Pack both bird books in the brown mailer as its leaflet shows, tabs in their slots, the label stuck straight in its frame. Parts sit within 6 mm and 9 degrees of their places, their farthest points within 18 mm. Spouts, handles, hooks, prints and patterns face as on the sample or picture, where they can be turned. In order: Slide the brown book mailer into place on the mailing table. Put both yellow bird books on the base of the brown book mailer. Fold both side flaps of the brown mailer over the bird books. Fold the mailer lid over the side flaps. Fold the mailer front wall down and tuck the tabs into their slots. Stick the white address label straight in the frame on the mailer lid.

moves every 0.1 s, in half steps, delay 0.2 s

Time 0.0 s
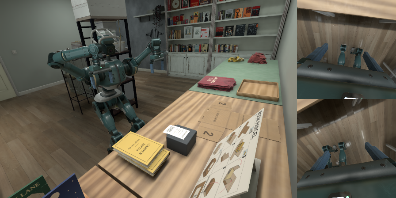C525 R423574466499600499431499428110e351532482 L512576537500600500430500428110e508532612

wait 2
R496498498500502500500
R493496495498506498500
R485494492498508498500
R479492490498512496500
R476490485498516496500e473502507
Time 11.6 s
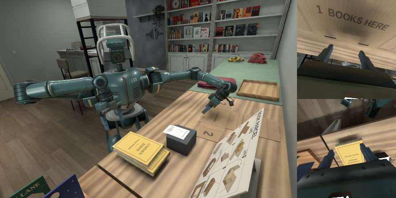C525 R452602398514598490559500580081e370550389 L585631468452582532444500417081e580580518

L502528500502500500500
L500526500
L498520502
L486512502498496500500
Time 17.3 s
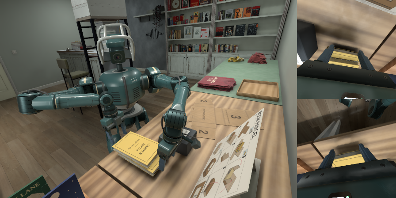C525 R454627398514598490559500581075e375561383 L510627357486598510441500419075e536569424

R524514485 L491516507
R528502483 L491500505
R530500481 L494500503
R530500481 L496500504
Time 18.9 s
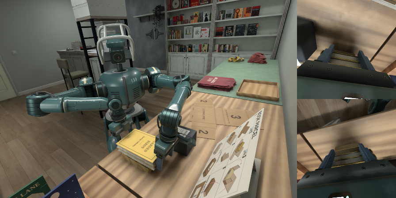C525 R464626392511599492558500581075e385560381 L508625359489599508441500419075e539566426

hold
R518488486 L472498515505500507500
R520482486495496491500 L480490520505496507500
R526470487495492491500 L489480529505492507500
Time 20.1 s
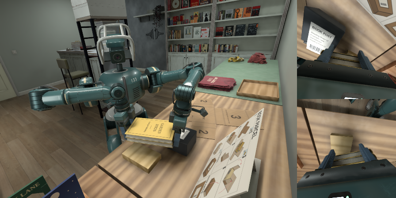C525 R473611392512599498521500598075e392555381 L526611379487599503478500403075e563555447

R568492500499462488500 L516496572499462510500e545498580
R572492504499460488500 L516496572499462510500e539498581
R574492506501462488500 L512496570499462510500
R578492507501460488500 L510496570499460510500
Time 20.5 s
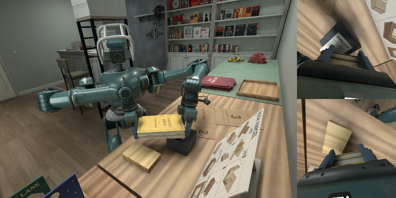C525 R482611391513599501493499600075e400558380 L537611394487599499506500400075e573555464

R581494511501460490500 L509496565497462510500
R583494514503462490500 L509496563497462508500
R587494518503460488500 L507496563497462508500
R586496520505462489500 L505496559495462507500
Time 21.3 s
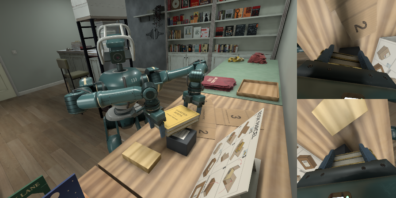C525 R507612390509599509439499579075e426563384 L551612424490599492560500420075e582565498

R577508535507470491500 L498506534493472507500
R561506533507478491500 L494504519493480507500
R539502531 L490500503493490505500
R525498529
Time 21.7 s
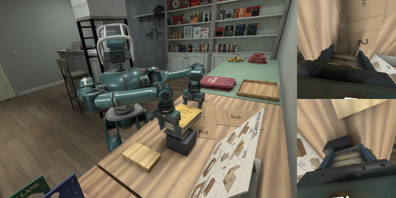C525 R519614392507599512423498563075e440566391 L554615434491599490577500436075e581573510

hold
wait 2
B499501502
B499502504
R519496528 B500504507
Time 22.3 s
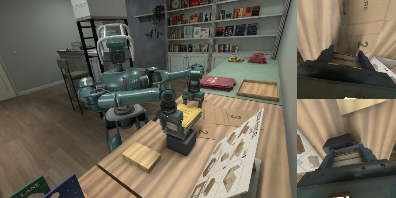C525 R520614392508599512422499562075e441566391 L554615435492599490578500437075e581573511

B500506509
B499507511
B499508514
B499509515
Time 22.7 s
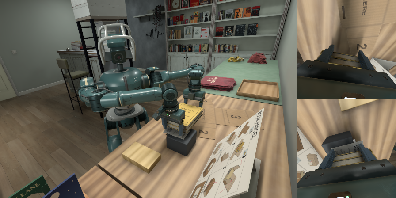C525 R523614394507599512420498561075e445566392 L557615438492599490579500439075e583573516

B499510516
B499511517
B499511517
B499510517
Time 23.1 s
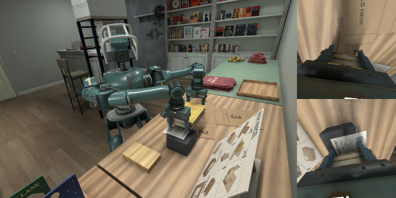C525 R531614400507599512418499557075e453566394 L562615445493599489582500442075e585573524

B499509516
B499508514
B499508512
B499507510
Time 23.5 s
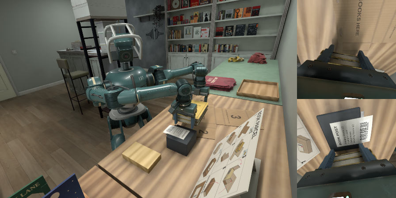C525 R539614406506599513415499553075e461566396 L568615453493599489584500446075e587573532

B499505508
B500503506
hold
B500501503
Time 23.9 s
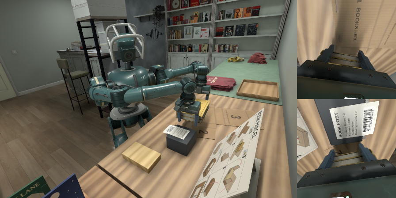C525 R544614410506599513414499550075e466566398 L571615457493599489586500449075e587573537

B499504506
B499507510
B499508512
B500505509
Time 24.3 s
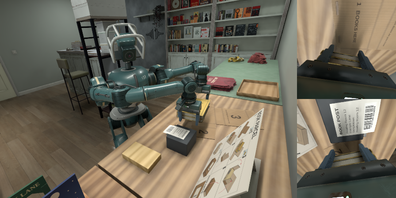C525 R546614412506599513413499549075e469566399 L573615459494599489587500450075e588573540

B500503506
B500506510
B501514522
B501522535
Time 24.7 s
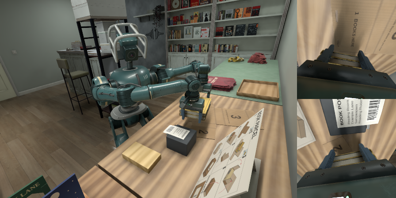C525 R550614415505599513412499547075e473566400 L575615464494599488588500452075e588573544

B501527544
B501528545
B502525541
B501518530
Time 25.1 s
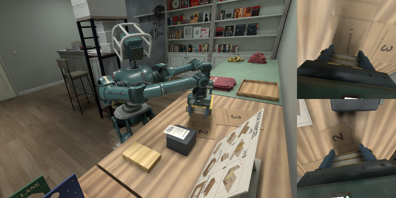C525 R566614430504599514407499537075e493566407 L586615480495599488592500462075e591573564

B501509515
hold
hold
hold
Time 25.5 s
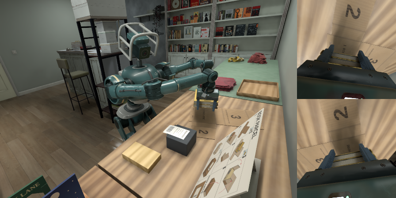C525 R576614441503599514405498530075e503566412 L593615493496599487595500469075e591573574

hold
hold
hold
R508504533 L492502481
R508516533 L492514483
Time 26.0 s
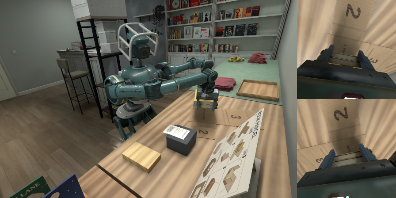C525 R576614440503599514405499531075e502566411 L593615492496599488595500469075e591573573

R506536535 L492532485
R506552537 L492546485
R506568539511502495500 L491560487494502501500
R506572539511502493500 L493566487
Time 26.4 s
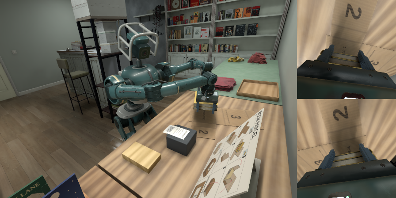C525 R576622441503599514405499531075e502570411 L593622493496599487595500469075e591575574

R506562537 L491558487494502501500
R506546537511502495500 L492544485
R506532535 L492528483
R506522533 L492520483492502503500
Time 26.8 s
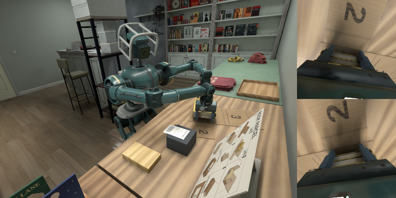C525 R576635442504599515405499531075e502577409 L593635494497599489595500468075e590577575

R508514533 L492514481
R507514531 L492510483
R505514525 L495508489
R502514518 L496508496
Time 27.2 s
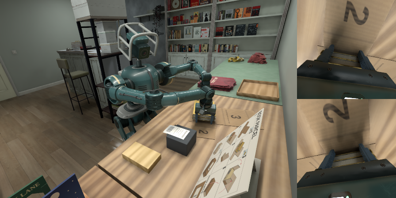C525 R576638442505599515405500531075e502578409 L593638494497599489595499468075e590578575

R501514512 L498508500
R499514508 L499508506
R498514500 L503508512
R495514493 L504508517
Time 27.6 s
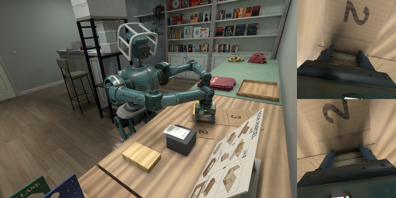C525 R576638442506598518405500531075e502579408 L593638494496599486595500468075e589579577

R495516491 L504508515
hold
hold
hold
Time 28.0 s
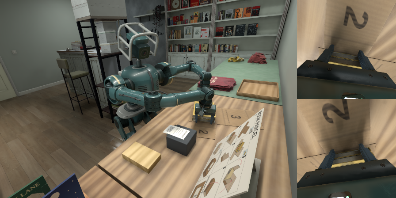C525 R576638442507598520405500531075e501579407 L593638496495599485595500468075e587580579

R492502485498502502460 L505498513502502500460
R489486475498500502460 L509486523502502498460
R483468454496488500460 L515474542504500498460
R479452441492472499460 L519470559506500497460
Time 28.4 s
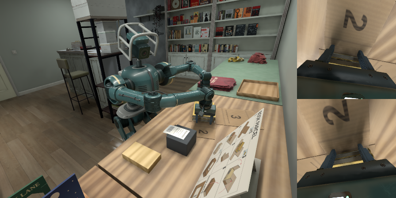C525 R575637439506598519405500531060e499579406 L594637499495599486594500467063e586581581

R477450437486450498460 L521480561510502497466e471524527
R478452443480430498460 L520490553515502496500
R480454445478420497467 L519496544517502496500
R480456447480416502500 L518496540515502496500
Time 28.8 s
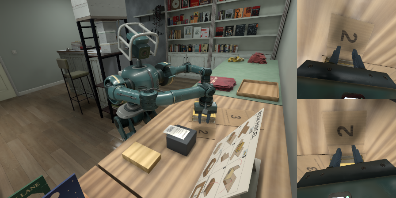C525 R570627427503599511400503498024e496572402 L599632510497600492594500466027e580585587

R478458447481416506500 L516496536513502495500
R480460447481418506500 L514496534513500495500
R480462447483418508500 L514498532512500497500
R480466447483420512500 L514498534512502497500
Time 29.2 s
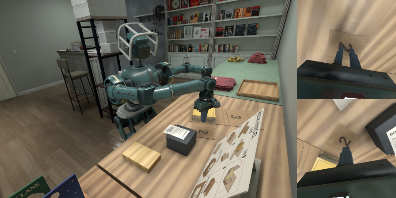C525 R565618416498600497419496441000e493566401 L602631518501600502594500465020e579586588

R483486452484430512500 L516496536513502495500
R486516462488442513500 L516496540515502496500
R489556473493458509500 L517496542515502496500
R494586481495474507500 L517498542515500496500e491510505
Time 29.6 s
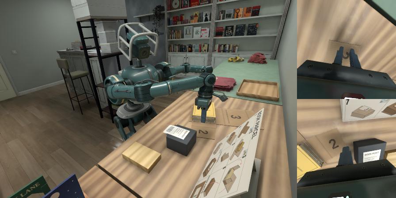C525 R562615406494599484459483410000e491563400 L606630526504599511593501464020e577586589

R497588490498486504500 L514512532510500497500
R498578496498492502500 L510528519508500497500
R498558498 L503536508
R500542500 L500534502
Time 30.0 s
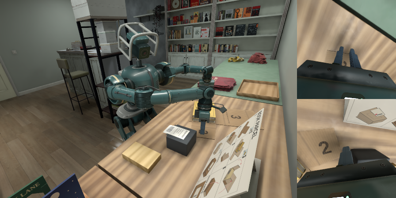C525 R561632403493598480473479406000e491571398 L609633533506598519593501464020e576588591

R500528500500500500500 L500528500
R500520500 L500520500
R500512500 L500512500
hold
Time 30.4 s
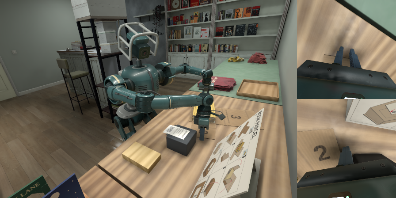C525 R560639403493598480474479406000e491575398 L609638533507598520593501464020e575587591

hold
R502506504 L499506492500502502500
R503502508500498502500 L496502483
R505502513 L495500477
R506500517502498500500 L494500479
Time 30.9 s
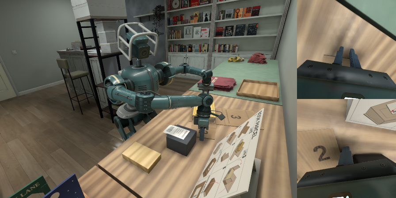C525 R560639403493598479473478406000e492575398 L609638532507598520593500464020e576587590

R504500517502498496500 L496500483
R504500515499498492500 L496498485498502498500
R503500506496498481500 L497498492495502491500
R503498506493494471500 L499496494492504485500
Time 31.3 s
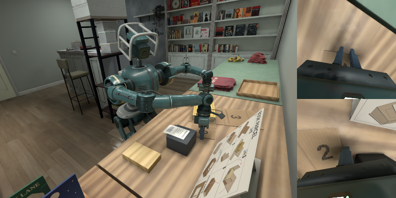C525 R561639406495598479475479406000e492575398 L608638529507598520593501464020e578586588

R504496504492490465500 L499494494492506483500
R502496504494492465500 L499492494492504483500e478520516
R501492506497502471500 L497490494489494487500
R503488508502512480500 L497488494487486492500
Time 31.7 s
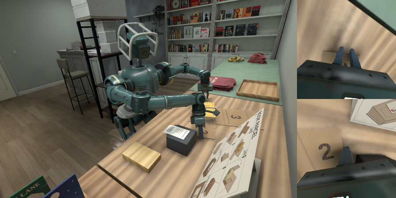C525 R562638406515595473474478406000e483573391 L608638529518597517592490462020e574588591

R505482511518510484500 L499484492478488501500
R505478511532504486500 L497478492467496508500
R504472515538500488500 L495470487463500510500
R506466519540500488500 L496466485460500512500
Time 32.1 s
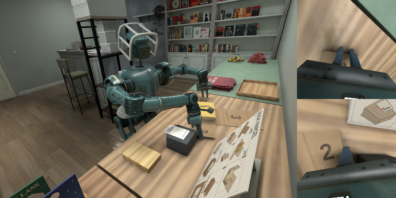C525 R562635406527593477465487407000e477574388 L607635528520598507594483470020e569592595

R507464523540498486500 L494466481460500512500e469534508
R509464527540498486500 L493466477462502512500e475534505
R510466533540498486500 L491466471460502512500e482530500
R512470540538496488500 L490468465463502510500e486526498
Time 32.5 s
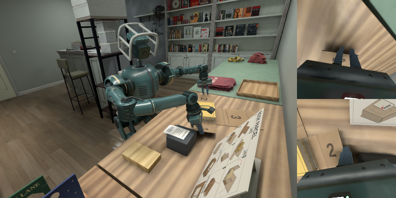C525 R562628408536593502466515407000e470577384 L607628526512597481595483475020e562599597

R513472544529496489500 L488470460469504508500
R513476546521496492500 L486474460477504505500
R511488542513496495500 L486488462488504503500
R508500533 L490500469
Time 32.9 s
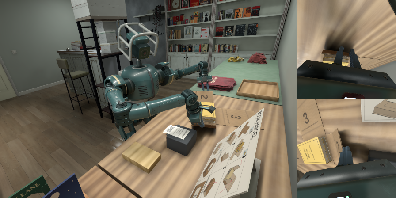C525 R565622415543587524470538413000e469580384 L604621519504591458596485476020e561602596

R504504519 L494504481
R501502508
hold
hold
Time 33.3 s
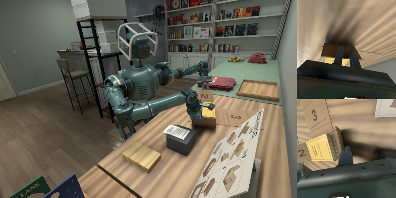C525 R566621421543586527471542414000e470581384 L602620514503589455596485475020e563601596

R500498502502500500540 L495494487
R499494508504500498540 L491486473
R502490520506500497540 L487478456502500498500e540476482
R506486535509500495540 L484476448506500497500e553468474
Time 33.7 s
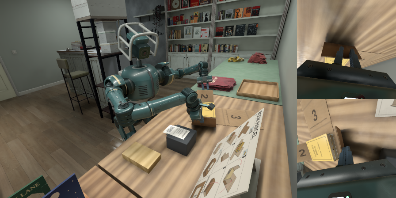C525 R566621421543586528471543414008e470581384 L602619512503589455596485475020e565599595

R513488546511502493540 L483476442510502497500
R516492554513504489540e506504503 L481480439512502499500
R517504558516506486540 L479490437509502505500
R519514561516508482500 L479500435505504509500
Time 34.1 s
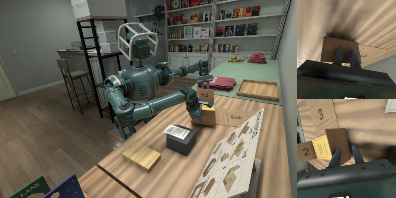C525 R568618429547581533472550418044e472582385 L598615501504592460595485474020e578590588

R518524556508510483500 L481512437500506514500
R516528550500510486500 L483524442496506516500
R515524548489508491500 L484530448494504517500
R513520546479506494500 L487532456494506517500
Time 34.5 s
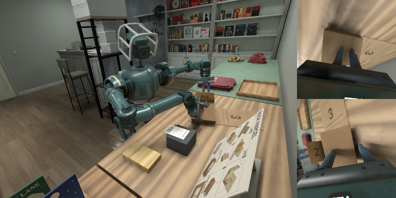C525 R572621441559572536474559424080e474586386 L593615488496593464595493470020e587580580

R511512542468506496500 L491528471498508516500
R510504533460506499500 L494524483500506514500
R508498519453506503500 L497518490501504512500
R503496510449504506500 L501514492501504510500
